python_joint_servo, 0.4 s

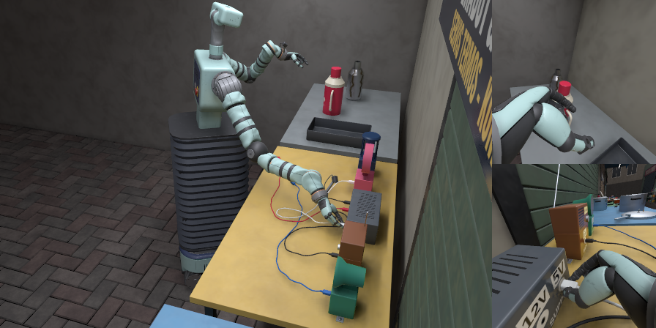R joints 18 37 52 54 -8 -45 112, 359 -828 42, 66 -40 -64, -53 -85 -1, 2, tips 11 31 103, 13 52 106, 6 38 52. L joints 48 38 -18 131 60 -121 154, 515 147 351, 60 -60 -53, -71 -71 -1, 32, tips 13 -9 104, 12 -70 105, 5 -37 62. Torso joints 284. Base. Camera -269 -2040 1033, 18 85 -49, 98 -21 1
right.servo_j([0.319, 0.645, 0.912, 0.943, -0.133, -0.786, 1.950])
right.gripper.move(0.002)
right.move_thumb(0.011, 0.031, 0.103)
right.move_index(0.013, 0.052, 0.106)
right.move_middle(0.006, 0.038, 0.052)
left.servo_j([0.837, 0.663, -0.307, 2.287, 1.049, -2.105, 2.683])
left.gripper.move(0.032)
left.move_thumb(0.013, -0.009, 0.104)
left.move_index(0.012, -0.070, 0.105)
left.move_middle(0.005, -0.037, 0.062)
torso.move(0.284)
base.move(0.000, 0.000, 0.000)

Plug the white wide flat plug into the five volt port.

right.servo_j([0.302, 0.643, 0.917, 0.965, -0.099, -0.787, 1.928])
right.gripper.move(0.000)
right.move_thumb(0.015, 0.050, 0.094)
right.move_index(0.018, 0.026, 0.094)
left.servo_j([0.838, 0.662, -0.307, 2.286, 1.049, -2.104, 2.682])
left.move_thumb(0.013, -0.008, 0.104)
base.move(0.000, 0.000, 0.001)
